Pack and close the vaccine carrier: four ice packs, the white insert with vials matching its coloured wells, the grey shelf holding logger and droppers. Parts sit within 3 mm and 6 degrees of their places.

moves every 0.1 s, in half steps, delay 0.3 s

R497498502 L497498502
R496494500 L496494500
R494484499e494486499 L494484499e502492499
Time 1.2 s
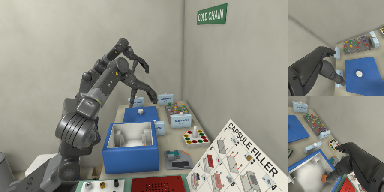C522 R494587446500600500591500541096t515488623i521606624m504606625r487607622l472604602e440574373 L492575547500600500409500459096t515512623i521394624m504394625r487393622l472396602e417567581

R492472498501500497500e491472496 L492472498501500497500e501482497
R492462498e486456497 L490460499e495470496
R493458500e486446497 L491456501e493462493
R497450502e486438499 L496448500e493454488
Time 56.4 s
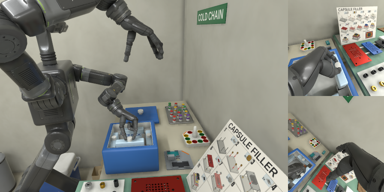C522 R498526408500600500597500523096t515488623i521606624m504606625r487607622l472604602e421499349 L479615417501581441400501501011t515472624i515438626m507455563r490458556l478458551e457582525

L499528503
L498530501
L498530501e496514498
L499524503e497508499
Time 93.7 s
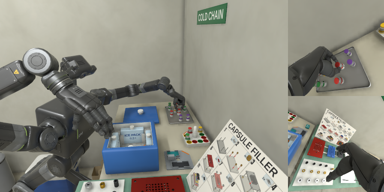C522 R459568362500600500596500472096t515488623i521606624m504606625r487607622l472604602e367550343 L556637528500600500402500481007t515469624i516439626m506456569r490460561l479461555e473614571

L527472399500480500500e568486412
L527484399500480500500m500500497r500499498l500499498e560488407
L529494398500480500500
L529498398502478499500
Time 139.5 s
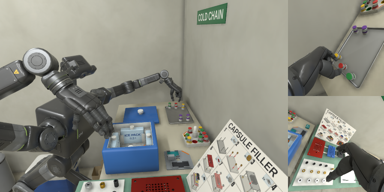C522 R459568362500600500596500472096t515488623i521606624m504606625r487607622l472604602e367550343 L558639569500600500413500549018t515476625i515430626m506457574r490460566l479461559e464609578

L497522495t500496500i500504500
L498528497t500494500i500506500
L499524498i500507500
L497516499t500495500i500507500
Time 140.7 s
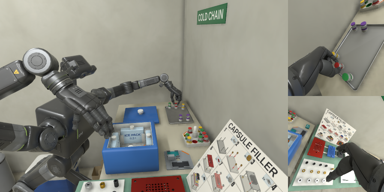C522 R459568362500600500596500472096t515488623i521606624m504606625r487607622l472604602e367550343 L558645568500600500412500548007t515470625i516439625m506457572r490460564l479461558e462610579

L500448477502504499500m500500497r500500497l500500498
L501442448502508499500e515490491
L502442419500514500500m500500497r500499497l500499498e526490484
L503446402500516500500
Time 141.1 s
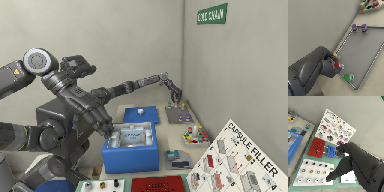C522 R459568362500600500596500472096t515488623i521606624m504606625r487607622l472604602e367550343 L558641568500600500413501548007t515469624i516439625m506457569r490460561l479461555e463610579

L502454393501518502500
L504458392500518500500m500499497r499499498l500499498
L503462390500520500500
L502466389500520500500
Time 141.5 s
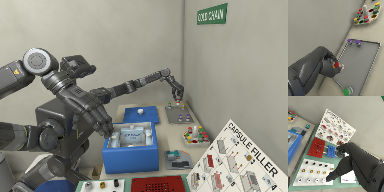C522 R459568362500600500596500472096t515488623i521606624m504606625r487607622l472604602e367550343 L559630551501600500418500557007t515469624i516439625m506457566r491459558l479460553e468608576

L502470389498520501500m500499499r500498499l500499499
L502470389498518501500
L503474386500520500500e548492445
L503478386500520500500e545488444
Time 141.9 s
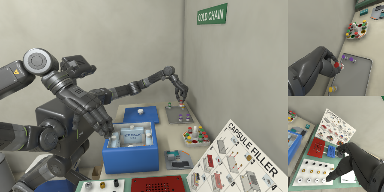C522 R459568362500600500596500472096t515488623i521606624m504606625r487607622l472604602e367550343 L560623528500600500427500568007t515469624i516439625m506455563r490458556l478459551e477609568

L504480387500520500500
L501484387500520500500
L503488386499520498500
L503494386499518498500
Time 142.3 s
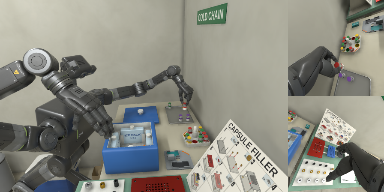C522 R459568362500600500596500472096t515488623i521606624m504606625r487607622l472604602e367550343 L561618504500600500437499578008t515469624i516439625m506455563r490457556l478458550e487608557

L503500386500518500500
L502508389500520500500
L502522393499520498500
L501540398499518498500
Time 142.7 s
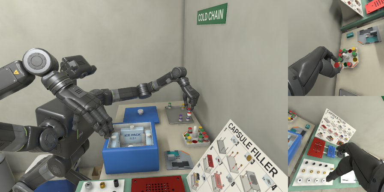C522 R459568362500600500596500472096t515488623i521606624m504606625r487607622l472604602e367550343 L562617480500600500449500586008t515469624i516439625m506455563r490457556l478458550e496606542

L502560419500514500500e510518447
L501578448500508500500t502488497e502530473
L499580475499504498500
L499566494
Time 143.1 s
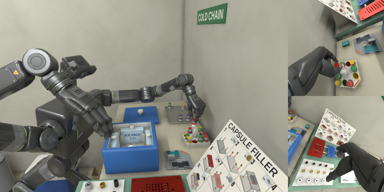C522 R459568362500600500596500472096t515488623i521606624m504606625r487607622l472604602e367550343 L562623457500600501461499592008t515469624i516439625m506455563r490457556l478458550e501607525

L499540503
hold
hold
hold
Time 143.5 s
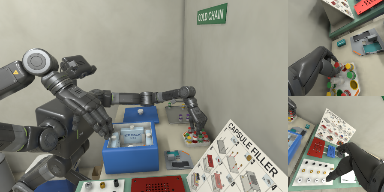C522 R459568362500600500596500472096t515488623i521606624m504606625r487607622l472604602e367550343 L563639452500600501464499593008t516469624i516439625m506455563r490457556l478458550e501614522

L498498501
hold
L498500504
hold
L498498504
hold
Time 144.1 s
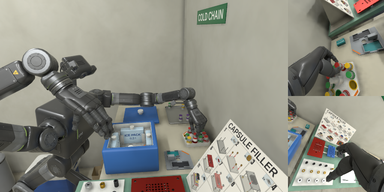C522 R459568362500600500596500472096t515488623i521606624m504606625r487607622l472604602e367550343 L563640452500600501464500593008t516469624i516439625m506455563r490457556l478458550e500615523

hold
L498500504
L498504504
L497512502
L498516501
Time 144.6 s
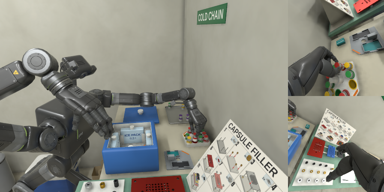C522 R459568362500600500596500472096t515488623i521606624m504606625r487607622l472604602e367550343 L563640452500600501464500593008t516469624i516439625m506455563r490457556l478458550e500615523

L498518501
L498518501t501491498i501508498
L498512501t500497499i500503499
L499504503t500501500i500499500
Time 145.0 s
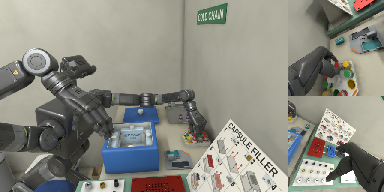C522 R459568362500600500596500472096t515488623i521606624m504606625r487607622l472604602e367550343 L563643453500600501464500593008t516469624i516439625m506455563r490457556l478458550e500617524

Lt500501500
L498498501t500502500i500498500
Lt500502500i500498500
Lt500505500i500494500m500500502r500501501l500501501
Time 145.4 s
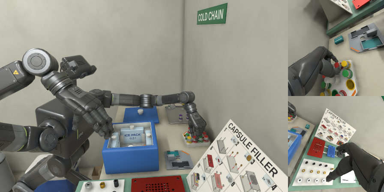C522 R459568362500600500596500472096t515488623i521606624m504606625r487607622l472604602e367550343 L562645453500600501464500593010t515471624i516438626m506455563r490457556l478458550e500618524

Lt500503500r500501502l501503503
Li499497500m500501506r500502506l500501504
Lm500500506r500501504l501502504
Lm500500506r500501506l501501505
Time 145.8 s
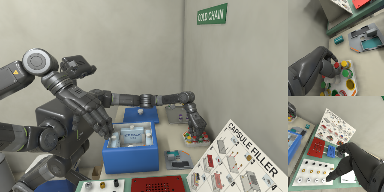C522 R459568362500600500596500472096t515488623i521606624m504606625r487607622l472604602e367550343 L563645453500600501464500593016t515474624i516434626m506455564r490457556l478459551e500618524

Lm500500502r500501505
L499480503t500501500i500499500m500500502l500499503
L499454506m500500502l500500502
L500434526500496500500r500500501
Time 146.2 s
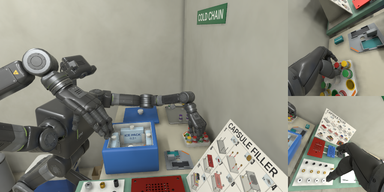C522 R459568362500600500596500472096t515488623i521606624m504606625r487607622l472604602e367550343 L562645453500600501464500593017t515475624i515431626m507455570r490459563l479461557e500618524

L501432556500490500500t500501500m500500502
L505442584500486500500
L508456601500484500500m500501501
L506472606500482500500m500501501e480488566
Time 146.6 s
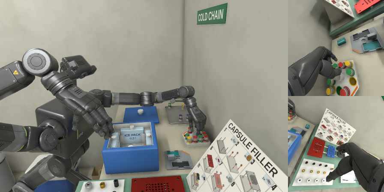C522 R459568361500600500596500472096t515488623i521606624m504606625r487607622l472604602e367550343 L563636456500600501462500593018t515476624i515430626m507455572r490460566l479461559e500615524

L506480609500480500500e476490568
L506486609500480500500e474494565
L508492608500480500500e473498559
L509496610500480500500
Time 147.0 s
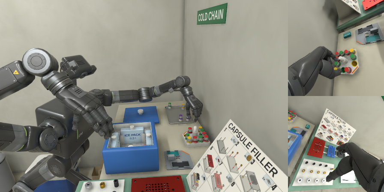C522 R459568362500600500596500472096t515488623i521606624m504606625r487607622l472604602e367550343 L564628477501600501451500587018t515476624i515430626m507456574r490460566l479461559e497611537

L506496609500480500500
L506500609500480500500
L506502609500480500500
L508504608500482500500
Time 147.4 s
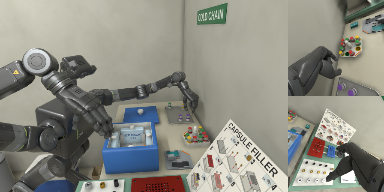C522 R459568362500600500596500472096t515488623i521606624m504606625r487607622l472604602e367550343 L566627500501600500439500579018t515476624i515430626m507457574r490460566l479461559e491611550

L508506608500480500500
L506510606500480500500
L506510609500480500500e474492530
L506514606500482500500e480490524
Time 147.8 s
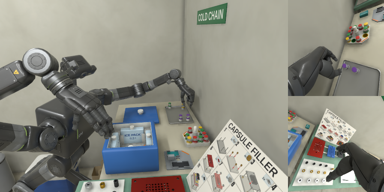C522 R459568362500600500596500472096t515488623i521606624m504606625r487607622l472604602e367550343 L568628523501600500428500569018t515476624i515430626m507457574r490460566l479461559e485610559

L506516606502480499500
L506520597502482499500
L504522587502484499500
L504528563500488500500
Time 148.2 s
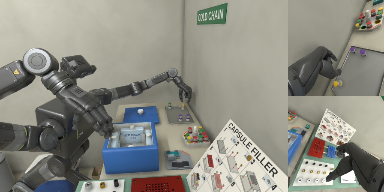C522 R459568362500600500596500472096t515488623i521606624m504606625r487607622l472604602e367550343 L570631545500600499419501558018t515476624i515430626m507457574r490460566l479461559e480609565

L500530535
L499520514
L498506504502498499500
hold
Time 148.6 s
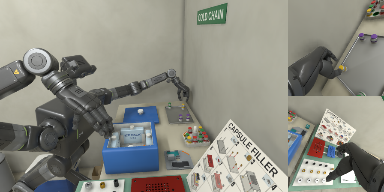C522 R459568362500600500596500472096t515488623i521606624m504606625r487607622l472604602e367550343 L571637562500600499413500550018t515476624i515430626m507457574r490460566l479461559e478609567

hold
L499496498
L499500498
L498510497501500502500
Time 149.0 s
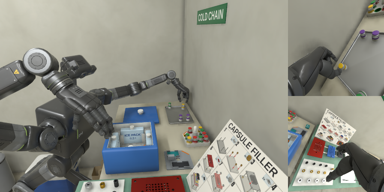C522 R459568362500600500596500472096t515488623i521606624m504606625r487607622l472604602e367550343 L571639563501600500413500549018t515476624i515430626m507457574r490460566l479461559e477610568

L498522497t500496500i500505500
L499526498t500495500i500506500
L499522498i500507500
L497510499t500496500i501507500
Lt500496500i501507500
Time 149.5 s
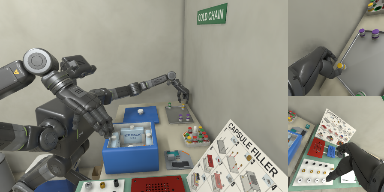C522 R459568362500600500596500472096t515488623i521606624m504606625r487607622l472604602e367550343 L571642563500600500413499549017t515476624i515431626m507457574r490460566l479461559e477611568

Lt500501500i500503499
Lt500496499i500506498
Lt501491497i501509496m500500497r500500497l500499498
Lt501486496i502511496l501500497
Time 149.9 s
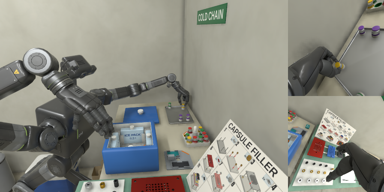C522 R459568362500600500596500472096t515488623i521606624m504606625r487607622l472604602e367550343 L571645563500600500413500549009t515471625i516438626m507457574r490460566l479461559e477613568

Lt501487497m500500497r500500497l501499497
Lm500500497r500500497l501499497
Lm500500497r500500497
L498496497m500500497r500500497l500500498
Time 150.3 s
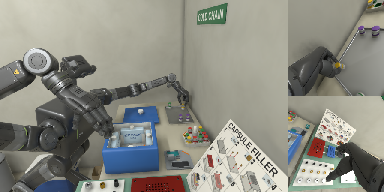C522 R459568362500600500596500472096t515488623i521606624m504606625r487607622l472604602e367550343 L571645563500600500413499549008t515471624i516440625m507456572r490460564l479461558e477613568

Lm500500497r500500497l500500498
hold
Lm500500497r500499498l500499498
hold
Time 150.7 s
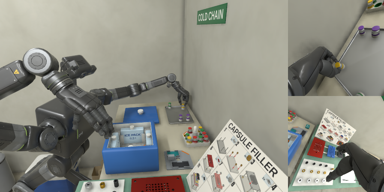C522 R459568362500600500596500472096t515488623i521606624m504606625r487607622l472604602e367550343 L571645562500600500413500549008t515471624i516440625m507456568r490460560l479460554e477613568

L499494498m500500497r499499498
L498480497
L497460495t502488497m500499498r499499499l500499499
L492446472500494500500
L488444439500486500500
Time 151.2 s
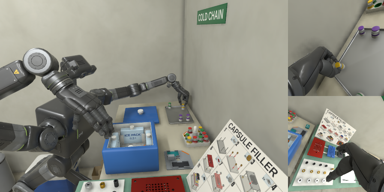C522 R459568362500600500596500472096t515488623i521606624m504606625r487607622l472604602e367550343 L571645562500600500413500549008t515471624i516440625m507456564r490459557l479459552e477613568

L483452412500482500500r500498499e488492512
L479462398500480500500e495490508
L480468390500476500500
L480474388500476500500
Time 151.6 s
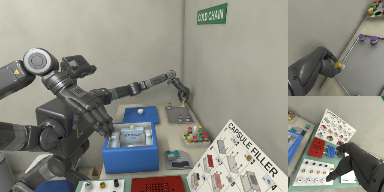C522 R459568362500600500596500472096t515488623i521606624m504606625r487607622l472604602e367550343 L570636556500600500410499545009t516471624i516440625m507455562r490458556l478458551e476611569

L479478386498476501500
L479480386498476501500
L480484388498476501500
L479488389499476503500
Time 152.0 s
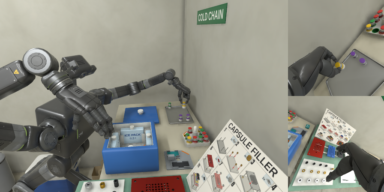C522 R459568362500600500596500472096t515488623i521606624m504606625r487607622l472604602e367550343 L566629534500600501405499530009t516471624i516440625m507455562r490457556l478458551e477610569

L479490386501476502500
L479490386500476500500
L479496386500474500500e547494427
L479498389500474500500
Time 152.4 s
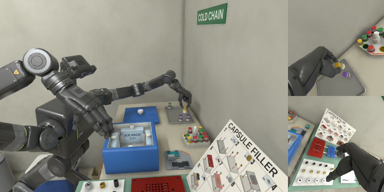C522 R459568362500600500596500472096t515488623i521606624m504606625r487607622l472604602e367550343 L562627510499600500401499513009t516471624i516440625m507455562r490457556l478458551e484611560

L478506391500476500500
L481514397498478501500
L486528420498484501500
L490542450501490502500
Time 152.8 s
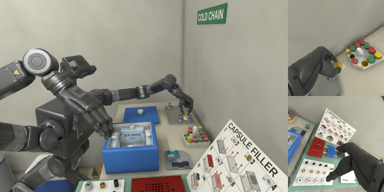C522 R459568362500600500596500472096t515488623i521606624m504606625r487607622l472604602e367550343 L558626486499600501400499494009t516471624i516440625m507455562r490457556l478458551e494610545

L494550478500494500500
L496548493
L498532501
L499514503
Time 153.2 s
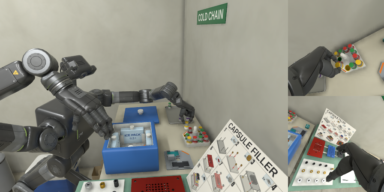C522 R459568361500600500596500472096t515488623i521606624m504606625r487607622l472604602e367550343 L555632469498600500402498482009t516471624i516440625m507455562r490457556l478458551e499613531

hold
hold
hold
hold
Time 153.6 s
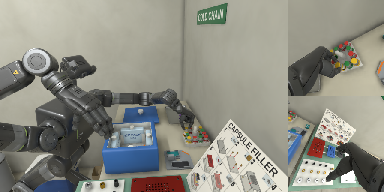C522 R459568362500600500596500472096t515488623i521606624m504606625r487607622l472604602e367550343 L555639468498600500402498481009t516471624i516440625m507455562r490457556l478458551e498617531

L498500504
L499500506
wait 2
L498500501501500502500
L498504501
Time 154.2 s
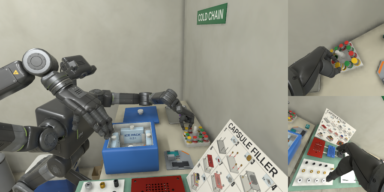C522 R459568362500600500596500472096t515488623i521606624m504606625r487607622l472604602e367550343 L555639468498600500402498481009t516471624i516440625m507455562r490457556l478458551e498617531

L498512501501500502500
L499518503t501487496i501510497e498502504
L499520503
L499516503t501491497i501508498
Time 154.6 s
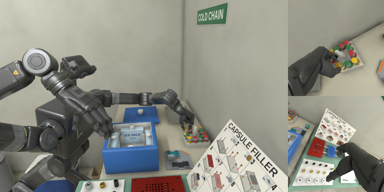C522 R459568362500600500596500472096t515488623i521606624m504606625r487607622l472604602e367550343 L555640468497600500402497481009t516471624i516440625m507455562r490457556l478458551e498617531

L498512501t500498499i500503499
Lt500501501i500501500
L498500501t500502501i500500499
Lt500502500i500499499
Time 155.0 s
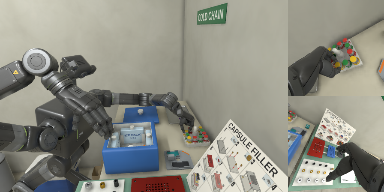C522 R459568362500600500596500472096t515488623i521606624m504606625r487607622l472604602e367550343 L555645469497600501402497481008t516470624i515439626m507455562r490457556l478458551e498618532

L498498501t500502500i500498500
Lt500504499i500494500m500500502r500501501l500501501
Lt500503500i500494500r500501502l500500503
Lt500501500m499500505r500502506l500501504
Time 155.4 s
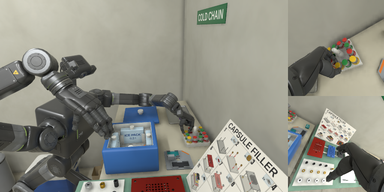C522 R459568362500600500596500472096t515488623i521606624m504606625r487607622l472604602e367550343 L555645468497600501402497481012t515473625i515438625m507455562r490457556l478458551e498619532

Lt500499500m499500506r500501504l501503504
Lt499500500i500498500m500500506r500502506l501502505
L498482501t500501500m500499504r500501505
L498458501m500500502
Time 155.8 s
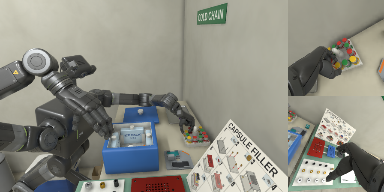C522 R459568362500600500596500472096t515488623i521606624m504606625r487607622l472604602e367550343 L555645468497600501402497481018t515476624i515432625m506455566r490459560l478459554e498619532

L497444511500502500500m500500502r500500502l500500502
L496444524500506500500
L495452550500512500500m500500502
L493462580499518498500
